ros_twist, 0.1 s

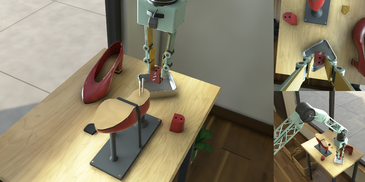R 917 -110 892, 0 0 -100, 100 0 0, 36. Camera 591 616 1493, 36 -65 -67, -87 -49 1

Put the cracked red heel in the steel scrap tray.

twist: {linear: {x: -0.001, y: 0.000, z: -0.077}, angular: {x: 0.00, y: 0.00, z: 0.00}}
gripper: {position: 0.000}
